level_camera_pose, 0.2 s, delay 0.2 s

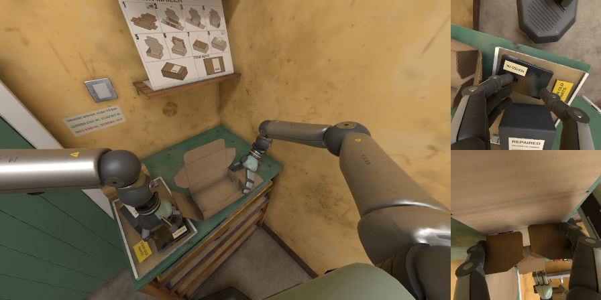R 51 593 449, -56 69 -46, 56 -9 -82, 126, tips 0 -76 144, 23 64 148, 0 77 144, -23 80 141. L -206 537 214, 2 100 3, -62 3 -78, 45, tips 0 32 145, 23 -31 147, 0 -31 146, -23 -31 146. Base. Head -16 41. Camera 1466, 0 66 75, 100 0 0
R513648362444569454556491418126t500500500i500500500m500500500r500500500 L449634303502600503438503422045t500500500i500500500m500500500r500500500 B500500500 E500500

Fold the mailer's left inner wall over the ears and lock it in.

R513648362444569454557492418119t500508503i500499500m500492503r500497502 L454627313488599490429484431046
